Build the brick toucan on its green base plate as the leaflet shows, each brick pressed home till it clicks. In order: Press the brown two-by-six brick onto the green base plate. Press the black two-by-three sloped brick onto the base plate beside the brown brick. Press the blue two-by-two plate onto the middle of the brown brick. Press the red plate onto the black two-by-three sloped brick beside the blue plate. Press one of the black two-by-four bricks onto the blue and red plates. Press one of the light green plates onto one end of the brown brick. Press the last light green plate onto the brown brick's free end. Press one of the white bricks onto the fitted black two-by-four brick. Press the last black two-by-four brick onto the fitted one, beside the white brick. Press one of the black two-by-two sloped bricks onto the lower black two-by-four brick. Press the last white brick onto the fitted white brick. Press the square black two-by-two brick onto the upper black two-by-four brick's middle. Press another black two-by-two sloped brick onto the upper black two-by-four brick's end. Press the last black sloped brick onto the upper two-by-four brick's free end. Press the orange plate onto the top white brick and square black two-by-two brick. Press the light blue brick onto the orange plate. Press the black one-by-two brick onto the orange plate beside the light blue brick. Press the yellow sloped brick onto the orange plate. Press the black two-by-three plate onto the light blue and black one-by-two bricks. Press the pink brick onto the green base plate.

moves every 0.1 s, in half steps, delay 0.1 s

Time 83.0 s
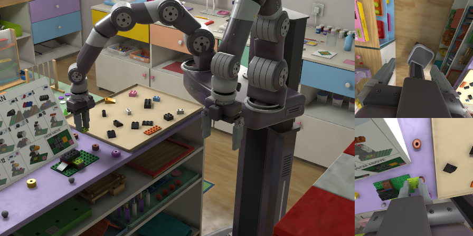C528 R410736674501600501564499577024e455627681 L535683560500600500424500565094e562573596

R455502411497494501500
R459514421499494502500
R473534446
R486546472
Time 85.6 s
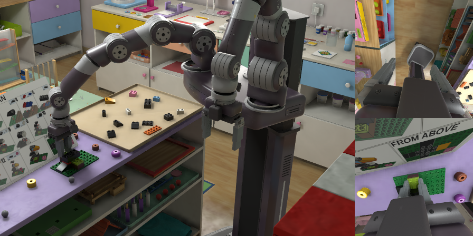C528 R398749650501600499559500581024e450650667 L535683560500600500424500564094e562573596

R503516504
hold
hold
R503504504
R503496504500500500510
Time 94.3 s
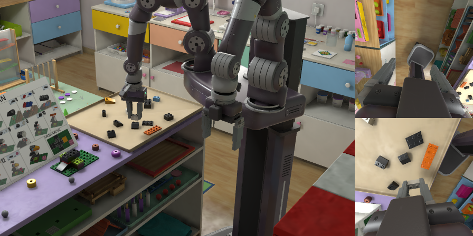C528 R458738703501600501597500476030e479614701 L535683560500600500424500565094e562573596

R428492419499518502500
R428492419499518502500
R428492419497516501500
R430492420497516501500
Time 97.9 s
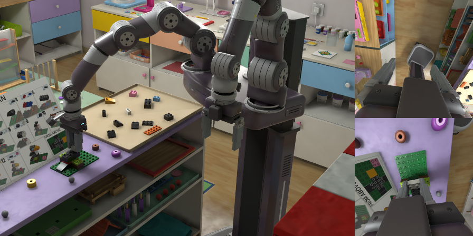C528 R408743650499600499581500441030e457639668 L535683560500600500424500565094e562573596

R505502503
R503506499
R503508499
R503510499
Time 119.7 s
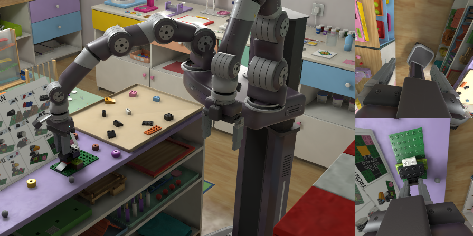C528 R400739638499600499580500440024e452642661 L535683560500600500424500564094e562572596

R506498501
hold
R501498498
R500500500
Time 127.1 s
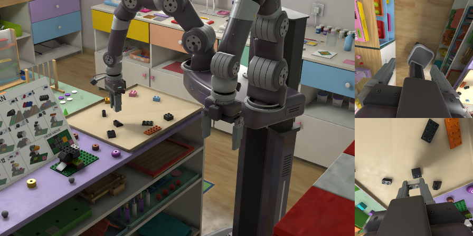C528 R437739725500600501555500417030e464619716 L535683560500600500424500564094e562572596

R465484398500486500500
R463484397500486500500
R463486397497486501500
R465486398497486501500
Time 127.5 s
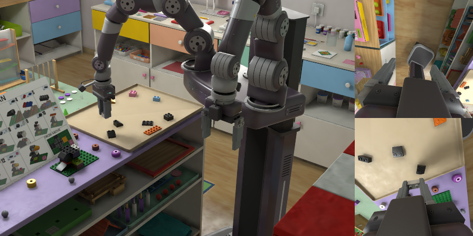C528 R428735702500600501563501423030e460617700 L535683560500600500424500565094e562572596

R465484398497488501500
R464484400497488501500
R464486400497486501500
R462484399499486502500
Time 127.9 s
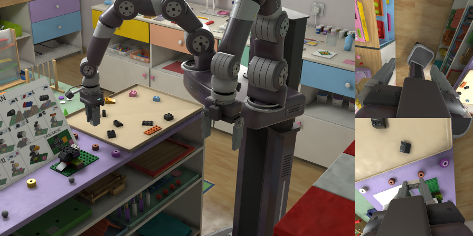C528 R420732680500600500571500429030e458617686 L535683560500600500424500565094e562572596

R463484397499486502500
R464488400497488501500
R468500409498488499500
R474514426499490502500
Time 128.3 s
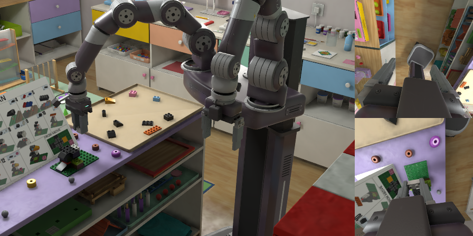C528 R412730658500600500577500437030e457621673 L535683560500600500424500565094e562572596

R484526455499494502500
R493530480
R498518495
hold
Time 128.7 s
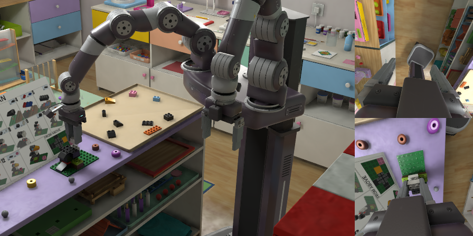C528 R409735650500600500580500440030e455629667 L535683560500600500424500565094e562572596

hold
R502500501
hold
R499502502
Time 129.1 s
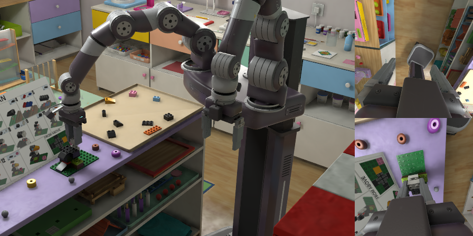C528 R409736650500600500580500440030e455629667 L535683560500600500424500564094e562572596

R499506502
R502508501
R502506501
R501504503500498500500
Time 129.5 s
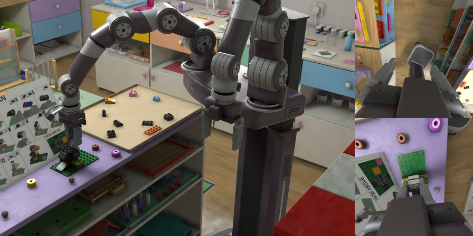C528 R408737650500600500580500440030e454631667 L535683560500600500424500564094e562572596

R503504504
R504502500
R505500498
R501500498
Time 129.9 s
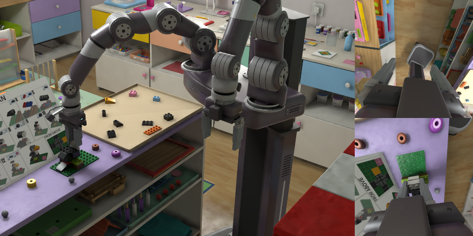C528 R408738650500600500580500440030e454631667 L535683560500600500424500564094e562572596

R497498501
R499498502
R503498504
R505502503
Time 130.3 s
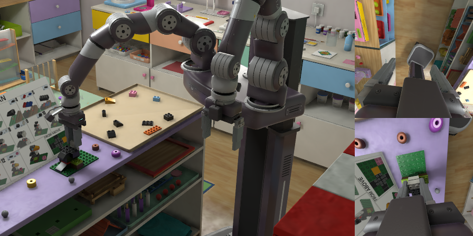C528 R408738650500600500580500440030e454632667 L535683560500600500424500564094e562572596

R504506500
R503508499
R503510499
hold
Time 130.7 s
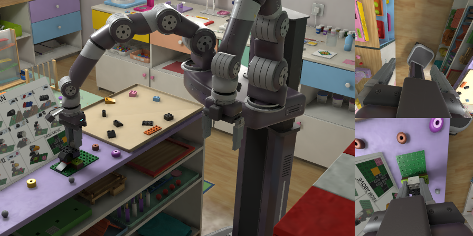C528 R408739650500600500580500440030e454632666 L535683560500600500424500565094e562572596

hold
R502502501
R502498501500500500510
R502498501500500500508
hold
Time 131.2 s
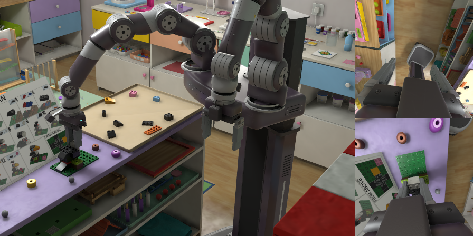C528 R408739650500600500580500440040e454632666 L535683560500600500424500564094e562572595

hold
R504492502
R502474501
R505456503
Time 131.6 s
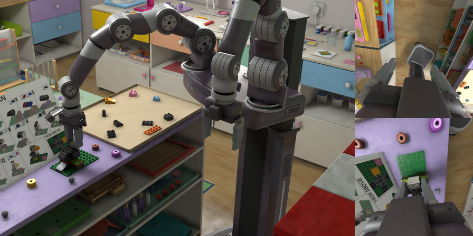C528 R408738650500600500580500440038e454632667 L535683560500600500424500564094e562572596

R523452524500502500500
R545462550500504500500
R561482568500506500500
R569500577500506500500
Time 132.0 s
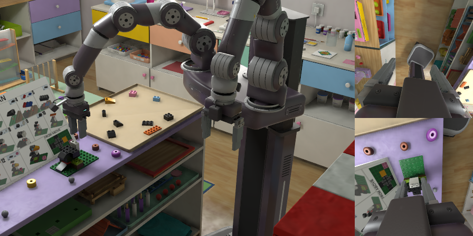C528 R413730655499600500579500439038e458621670 L535683560500600500424500565094e562572596

R575508580501506498500
R577510581501506498509
R577512581501506498500
R574512582501508498500
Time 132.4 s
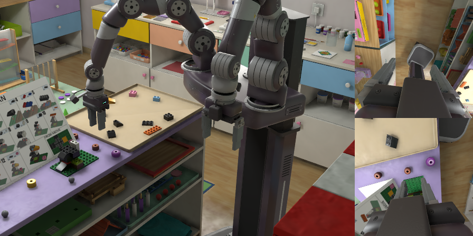C528 R429731672499600500576500435040e462613679 L535683560500600500424500564094e562572596

R576510583501508498500
R575510580500506500500
R575510580500506500500
R574510582501506498500
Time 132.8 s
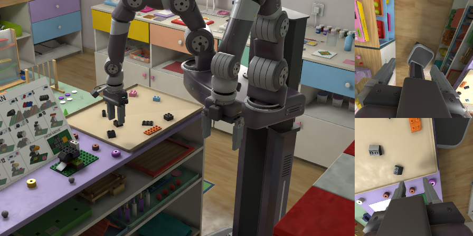C528 R445734690499600499573500432047e466610691 L535683560500600500424500564094e562572595

R574510582501506498500e531504565 Le500502500
R575512580500506500500e546508566 Le500502500
R577512581500506500500e541508571
R577510581500506500500e536508575
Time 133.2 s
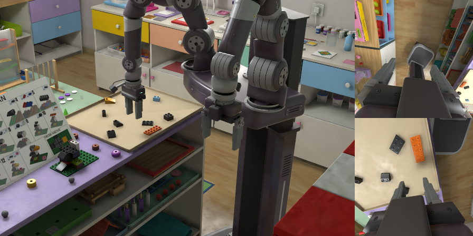C528 R461736708500600500570500428047e473611705 L535683560500600500424500564094e562572596

R575512580500506500500e551510574 Le503500499
R573512579500506500500e564514567
R568510581500506500500e576512558 Le503500504
R568510581500508500500
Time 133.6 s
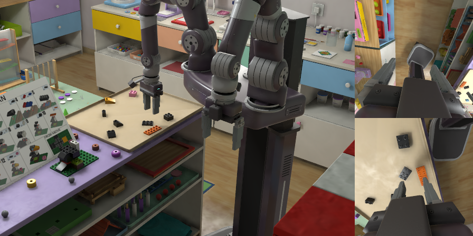C528 R478740725499600500566500425047e482613723 L535683561500600500424500564094e562573596

R562518573501506498500
R550530562501504498500
R529534539
R512532520503502499500
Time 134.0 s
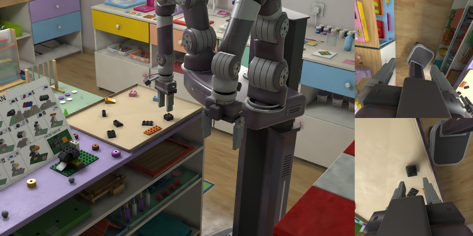C528 R492745740499600499563499422047e495618736 L536683561500600500424500564094e562573596

R502518508
hold
hold
hold
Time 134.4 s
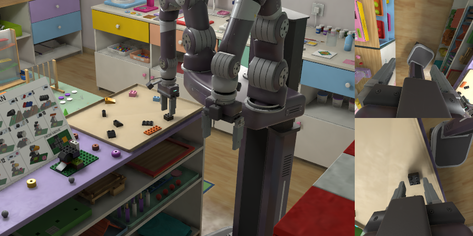C528 R493749743500600500562500422047e497623736 L535683561500600500424500564094e562573596

hold
R500500500
R501506498
R502518496
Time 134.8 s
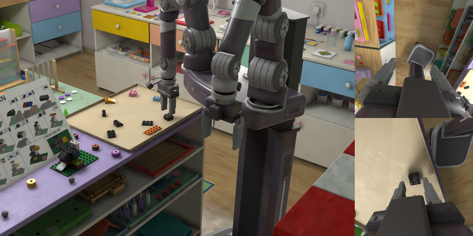C528 R493749743500600500562500422047e497623736 L535683561500600500424500565094e562573596

R502526496
R501528498
R501520498
hold
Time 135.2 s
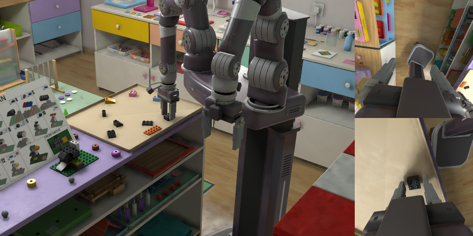C528 R493755743500600500562500422047e497628736 L535683561500600500424500565094e562573596

hold
hold
R500498500500502500472
hold
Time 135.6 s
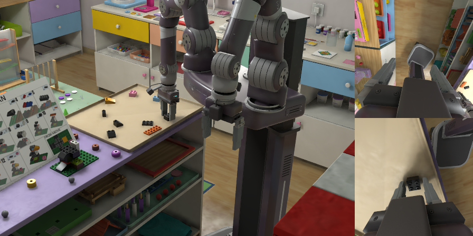C528 R493756742500600500562500421047e498629735 L535683561500600500424500564094e562573596

hold
hold
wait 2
R500476500
R499452497
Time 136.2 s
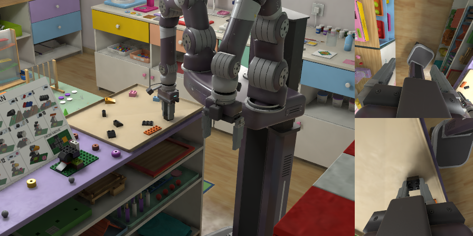C528 R493755742500600500561500421030e497629735 L535683561500600500424500564094e562573596

R488438484500498500500
R471436466
R451454443500496500500
R438474427500494500500
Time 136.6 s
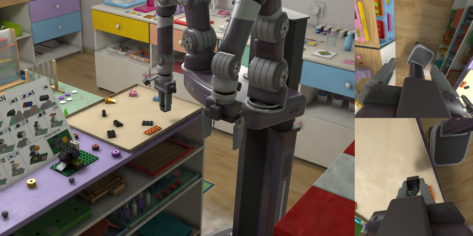C528 R488742738500600501562501422030e495617731 L536683561500600500424500564094e562573596

R431484419500492500500
R432486417500492500500e422484446 Le500500500
R432486419500494500500e420484447 Le499500502
R430486420500494500500e431486435 Le499500502
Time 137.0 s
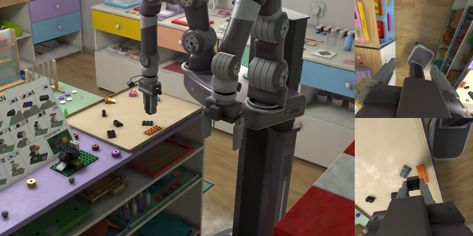C528 R473738720500600500566501425030e482612717 L535683560500600500424500565094e562573596

R427482421500494500500e442486427 Le502500501
R425480420498494499500e444484428 Le500502500
R423480421498494499500e445484429 Le500502500
R422480418499494502500e458486427 Le500502500
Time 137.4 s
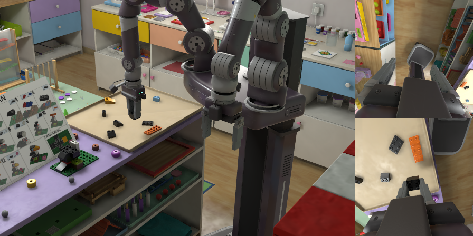C528 R457735702501600500570500428030e465609703 L535683560500600500424500565094e562573596

R423480421499494502500e486490431
R423480421500494500500e499498436
R426480418500494500500e498502437
R427482417499492502500e494506444
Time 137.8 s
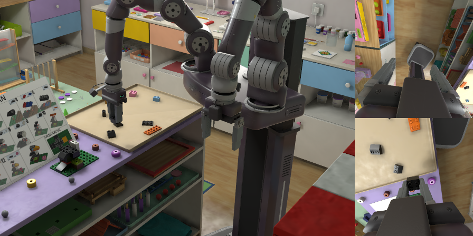C528 R440731685501600501573500432030e460607688 L535683560500600500424500564094e562573596

R428484419499492502500
R426484418499494502500
R426482418497494501500
R429482418497494501500
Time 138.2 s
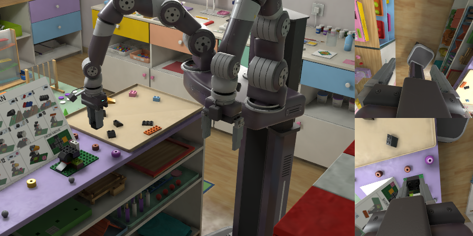C528 R424728667500600501576500435030e458610676 L535683560500600500424500565094e562573596

R428482419499494502500
R430486420499494502500
R439500432499494502500
R454518447498496504500
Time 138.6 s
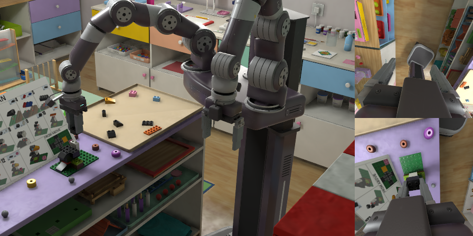C528 R409724649501600501579500439030e455617667 L535683560500600500424500565094e562573596

R474532472
R491538491
R500538500
R502532501
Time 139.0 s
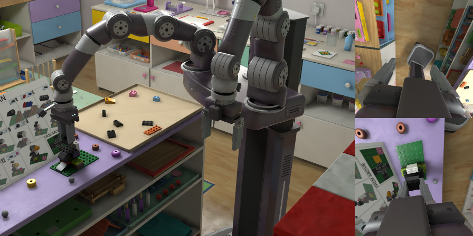C528 R404732644500600500580500440030e452628663 L535683560500600500424500565094e562573596

R502518501
hold
hold
hold
hold
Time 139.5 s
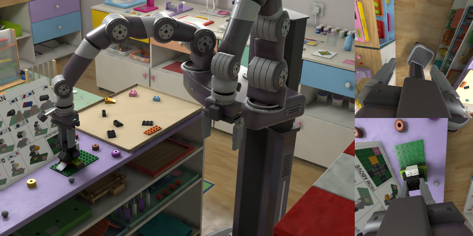C528 R404735644499600500580500440030e451631663 L535683560500600500424500564094e562573596

hold
hold
R503498504
hold
R502498501
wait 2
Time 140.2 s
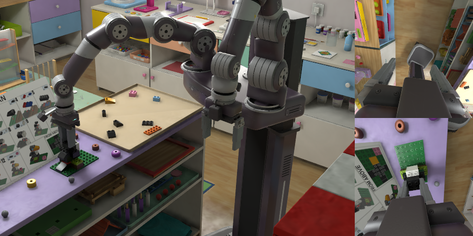C528 R404735644499600500580500440030e451631663 L535683560500600500424500565094e562573596

R504500500
R506504501498498499500
R507506504
R504506505
R504506502
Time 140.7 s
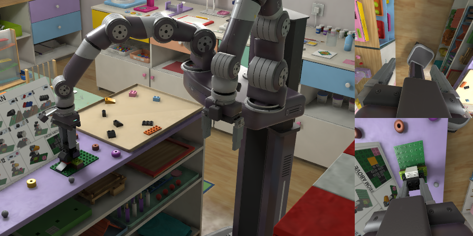C528 R404736644500600499580500441030e451632663 L535683560500600500424500565094e562573596

R504506500
R501502503
R500500504
R501504503
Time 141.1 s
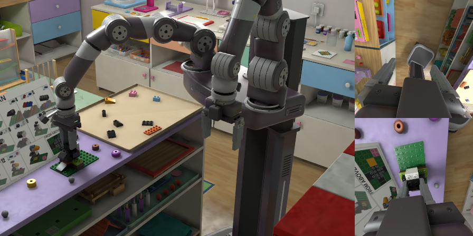C528 R404738645500600499580500441030e451632663 L535683560500600500424500565094e562573596

R503508499
R503512499
R503516499500500500500
R503514499
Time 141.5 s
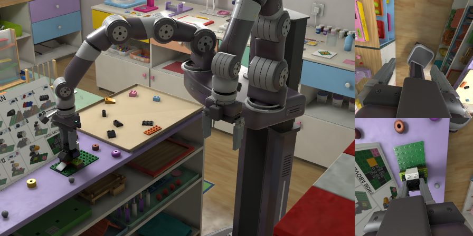C528 R404738645499600499580500441030e451633663 L536683560500600500424500565094e562573596

hold
hold
R503504499
R503500499500500500510
R503498499500500500508
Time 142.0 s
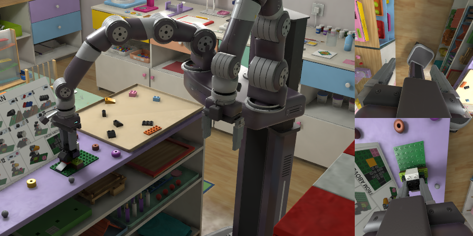C528 R404738645499600499580500441030e451633663 L535683560500600500424500565094e562573596

hold
hold
R502492501
R502474501
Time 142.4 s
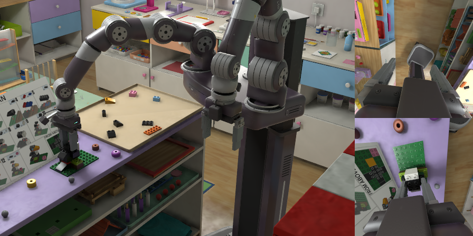C528 R405738644500600499580500441038e451633663 L535683560500600500424500564094e562573596

R503456506500498500500
R515456527500488500500
R528466549500476500500
R535488565501468498500
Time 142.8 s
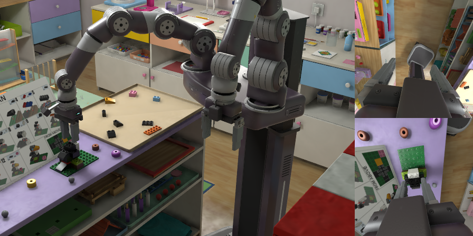C528 R407731648499600499584500446038e453626665 L535683560500600500424500565094e562573596

R542508573501464498492
R542518578501462498500
R542518578501462498500
R543516576500462500500
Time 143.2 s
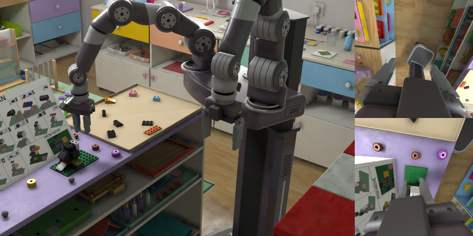C528 R415733664500600500596500471030e454619673 L535683560500600500424500564094e562573596

R544516577500462500500
R543518576500462500500
R543518576500462500500
R543518576501462498500
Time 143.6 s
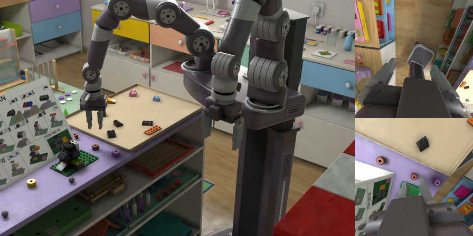C528 R424737681499600499600501500030e454617683 L535683560500600500424500565094e562573596

R542518573501464498500
R539528570500466500500
R533538559500470500500
R521540537502480501500
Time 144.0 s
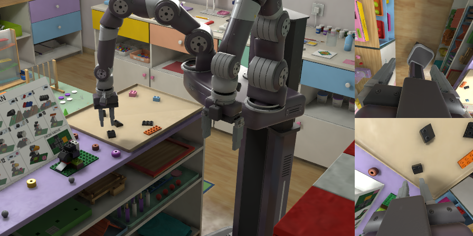C528 R433743697500600499596500527030e453618695 L535683560500600500424500565094e562573596

R509536516502492501500
R504520505
hold
R503498499
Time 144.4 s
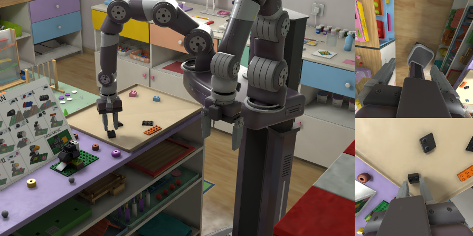C528 R435749701500600500594500533030e452625699 L535683560500600500424500564094e562573596

hold
hold
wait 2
R501498498
hold
